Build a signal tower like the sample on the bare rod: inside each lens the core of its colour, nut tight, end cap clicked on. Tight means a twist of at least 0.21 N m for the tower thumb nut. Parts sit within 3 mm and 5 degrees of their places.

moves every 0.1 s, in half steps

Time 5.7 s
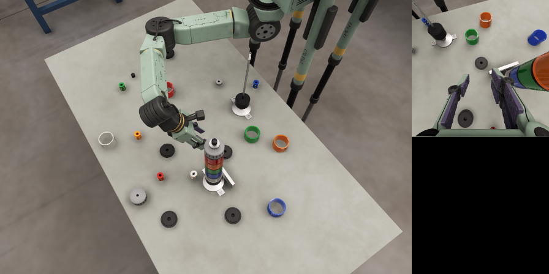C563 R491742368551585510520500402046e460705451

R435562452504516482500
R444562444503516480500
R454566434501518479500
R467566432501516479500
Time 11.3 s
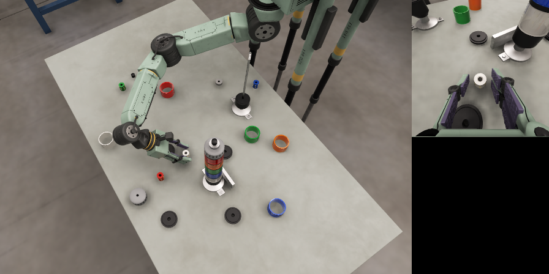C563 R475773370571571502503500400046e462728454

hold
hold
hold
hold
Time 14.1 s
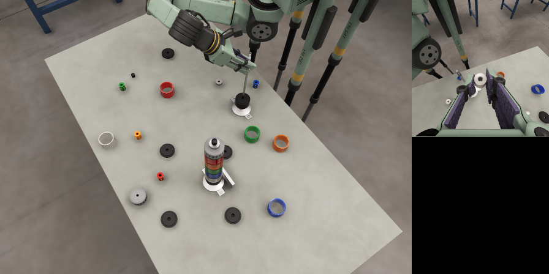C563 R529690408569571514519500402023e460689475

R557450567500490497500e507474519
R545474569500490497500e505492526
R530498558500492497500
R515512539502494499500
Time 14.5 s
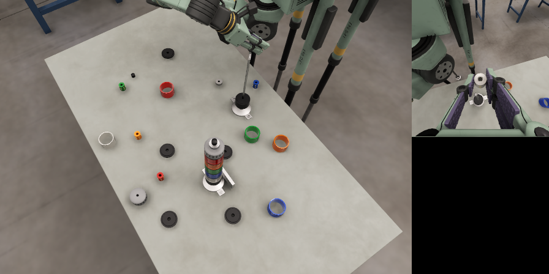C563 R538686421568571518525500403023e461687480

R507516522502496499500
R502512509
R500508503
R500504500
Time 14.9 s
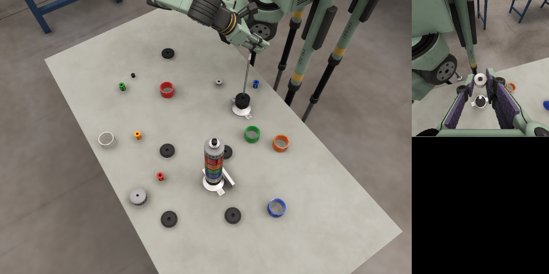C563 R539688423568571519526500404023e461689482

hold
hold
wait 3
R488500497
R478500494
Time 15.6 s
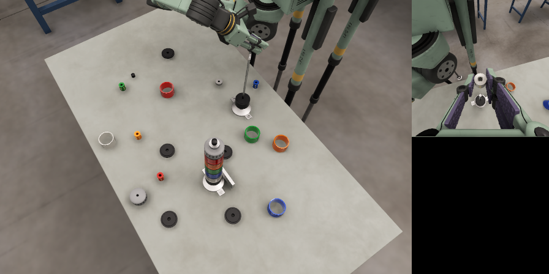C563 R537688423568571519526500404023e461690482

R474500492
R474500492
R479502493e501498502
R486502495
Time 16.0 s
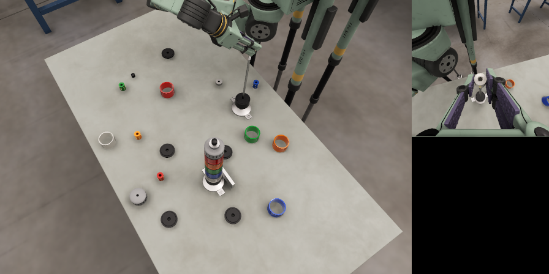C563 R532688421568571519526500404023e461691482

R493504498
R497506500
R500508500
R500512500
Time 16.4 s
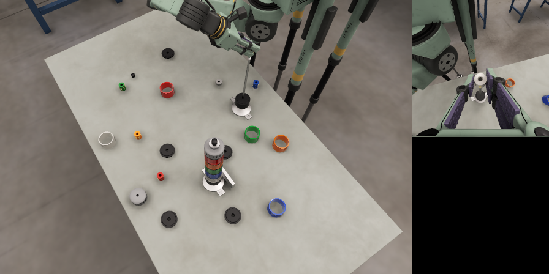C563 R531690421568571519526500404023e461692482

R500524500
R500540500
R500560500
R500574500e498548514
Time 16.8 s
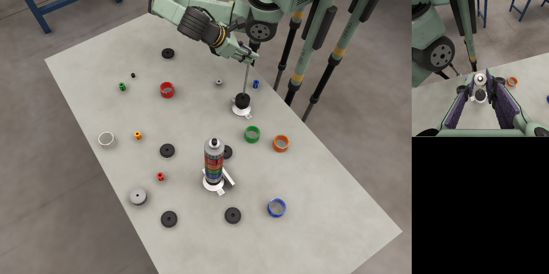C563 R532700421568570519526500404023e460698483

R500582500e500548520
R498582501498500501500e502548519
R500586500
R500586500
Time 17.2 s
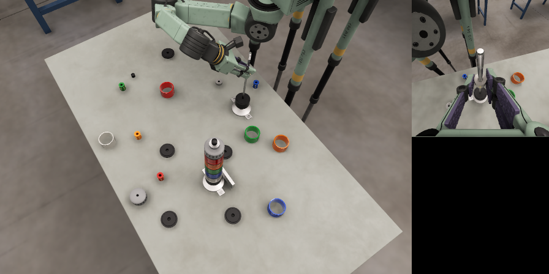C563 R532719421569570519527500404023e461710487

R499582498e508550517
R500584500e510548520
R498584501
R498584501
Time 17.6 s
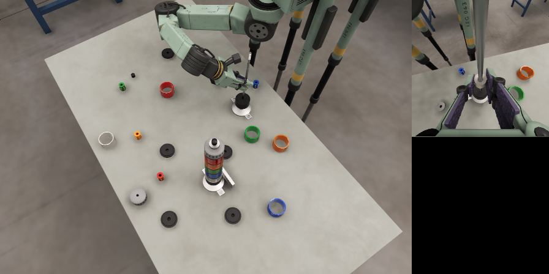C563 R532737421569570519527500404023e463722491

R499582498
R500578500
R500558500
R500538500
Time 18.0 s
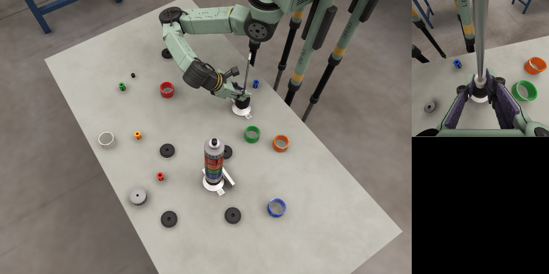C563 R532752421569570519527500404023e466732494

R500522500
R500512500
hold
hold
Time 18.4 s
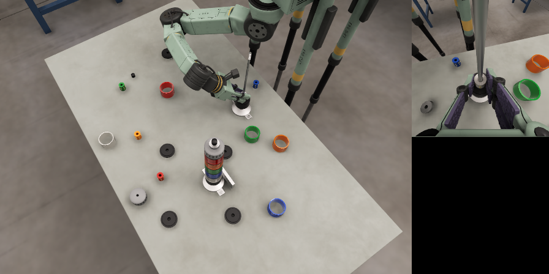C563 R532755421568571519527500404023e467734494

R500500500500500500519
hold
hold
hold
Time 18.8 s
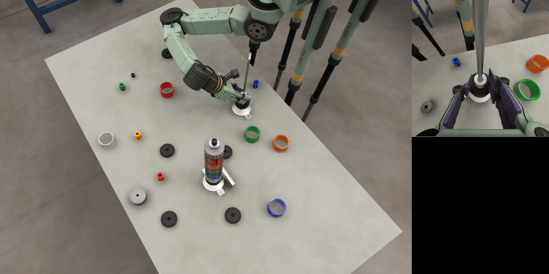C563 R532755421568571519527500404038e467734494

hold
hold
R496498498500500500536
R481488492
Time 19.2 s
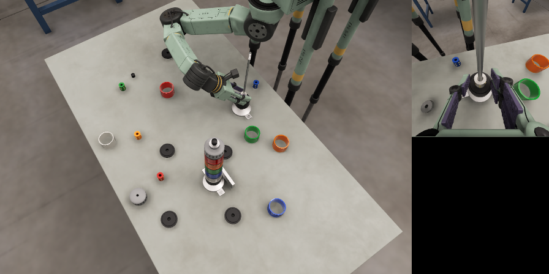C563 R531754421568571519527500404045e467734494

R464476483500504503500
R445470464497510510500e485458487
R430472448497514515500
R428482437496518521500
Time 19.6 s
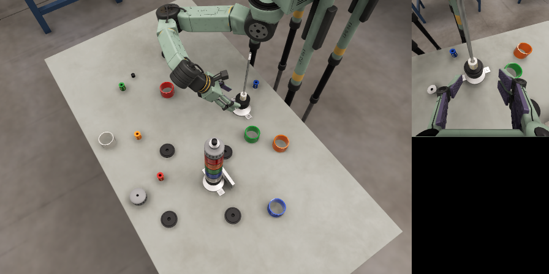C563 R518748412564576512519500402077e464726491

R436496433497522525500
R441504430496524528500
R445510432497524525500
R441512434498526527500
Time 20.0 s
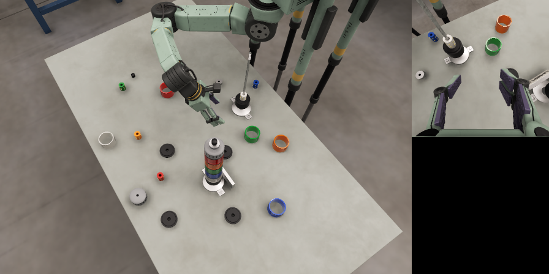C563 R505749398549587501502501400078e461718484

R440514438498526527500
R434516445501524527500
R429520451502524529500
R421526460504524528500
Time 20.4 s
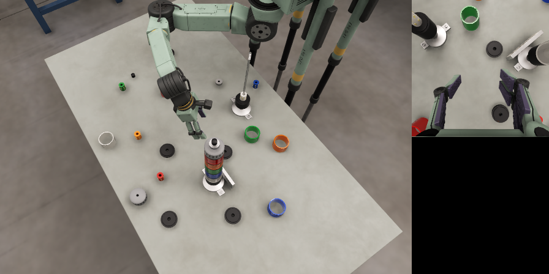C563 R490753386530595496483501401078e459711478

R416528466502524526500
R413530469505526526500
R414534470507526525500
R416538469507526525500
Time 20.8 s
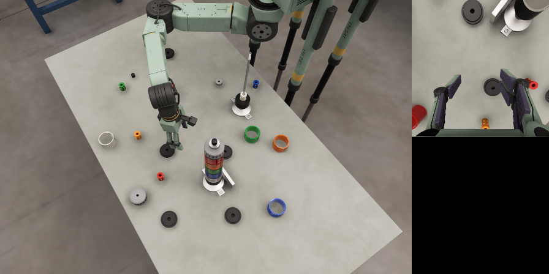C563 R471759380512599497465501406078e458706473

R420540471507526522500
R440540478505520516500
R461540485504514512500
R479532493
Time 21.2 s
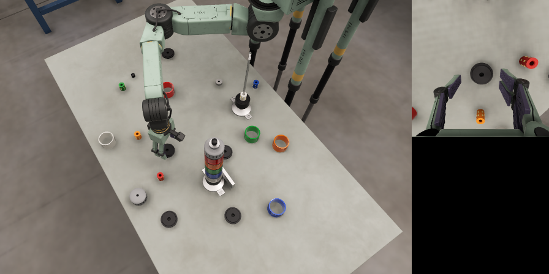C563 R459768375501600500453501412078e458705466

R490524497501502504500
R497514500500502503500
R500506500
R500504500
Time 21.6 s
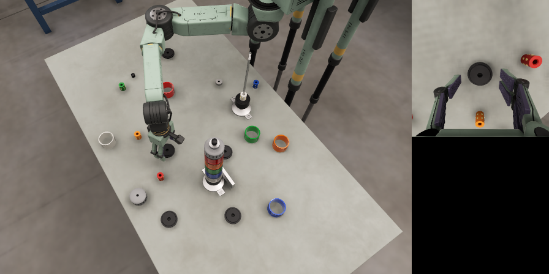C563 R459770375500600500452500412078e458706466

R500502500
hold
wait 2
R500508500
R500516500
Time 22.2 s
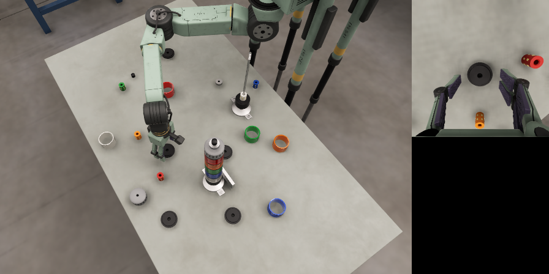C563 R459771375500600500452500412078e458707466

R502522499
R502520499
R500514500
R500508500
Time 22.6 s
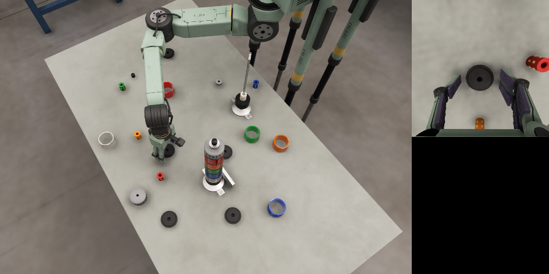C563 R459775375500600500452500412078e458709465

R500504500
hold
hold
R500500500500500500476
hold
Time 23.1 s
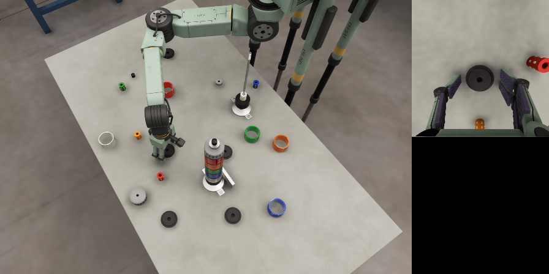C563 R459776375500600500452500412077e458709465

hold
hold
hold
hold
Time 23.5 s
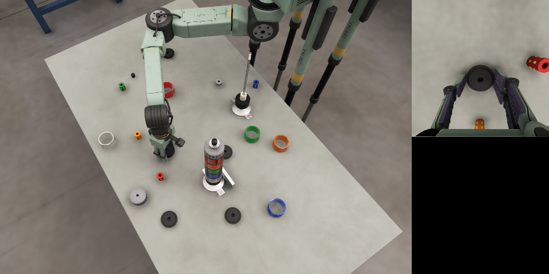C563 R459776375500600500452500412057e458709465

R498496501
R494476502
R485454504500502500496
R459446509500506500500
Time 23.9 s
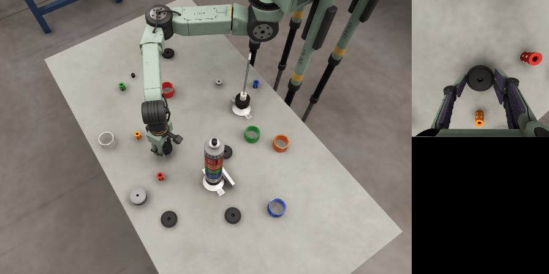C563 R456769376500600500451500413057e458706466

R431450518500510500500
R409462523500514500500
R406480525500516500500
R401488526500520500500
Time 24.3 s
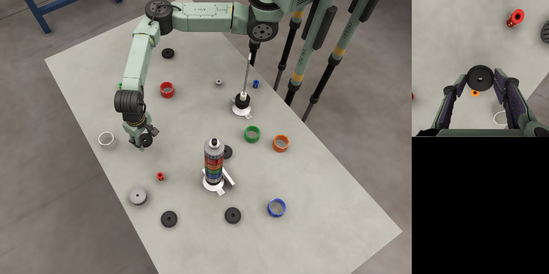C563 R437762381501600500442500419057e458702469

R400486524501522502500
R399484523500526503500
R400484521500528503500
R401488519500528503500
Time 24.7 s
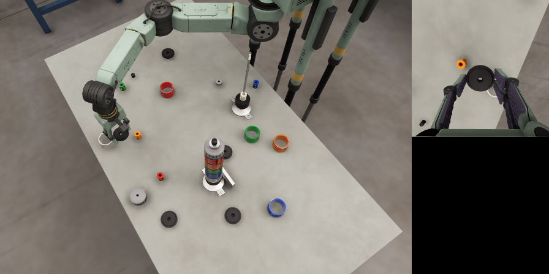C563 R415759386501600500427501432057e458701466

R405494515501526502500
R423504512501520502500
R446512506500512503500
R471516502500506503500
